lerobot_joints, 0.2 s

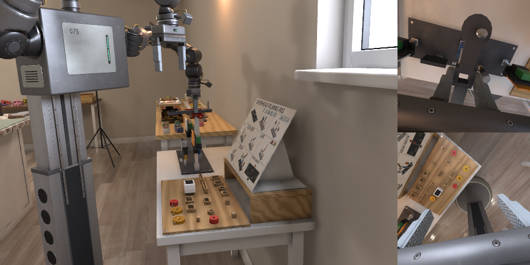R joints 143 -11 -131 99 -30 44 -155, 456 28 508, 0 0 -100, 0 -100 0, 110. L joints 65 119 -98 109 -58 2 -60, 114 678 270, 1 0 -100, 64 -77 1, 32. Torso joints 902. Base. Camera 1091 -810 512, -53 82 -20, 84 54 -4
{"right_j1.pos": 142.7, "right_j2.pos": -10.7, "right_j3.pos": -131.0, "right_j4.pos": 99.2, "right_j5.pos": -29.9, "right_j6.pos": 43.7, "right_j7.pos": -155.4, "right_grip.pos": 100, "left_j1.pos": 65.1, "left_j2.pos": 119.1, "left_j3.pos": -98.1, "left_j4.pos": 109.2, "left_j5.pos": -57.5, "left_j6.pos": 2.0, "left_j7.pos": -60.3, "left_grip.pos": 29, "t1.pos": 901.8, "forward.pos": 0.0, "left.pos": 0.0, "turn_left.pos": 0.0}

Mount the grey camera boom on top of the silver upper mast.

{"right_j1.pos": 142.7, "right_j2.pos": -10.7, "right_j3.pos": -131.1, "right_j4.pos": 99.2, "right_j5.pos": -29.8, "right_j6.pos": 43.7, "right_j7.pos": -155.4, "right_grip.pos": 100, "left_j1.pos": 64.9, "left_j2.pos": 118.2, "left_j3.pos": -98.3, "left_j4.pos": 108.9, "left_j5.pos": -57.5, "left_j6.pos": 1.7, "left_j7.pos": -60.3, "left_grip.pos": 0, "t1.pos": 901.8, "forward.pos": 0.3, "left.pos": 0.0, "turn_left.pos": 0.0}
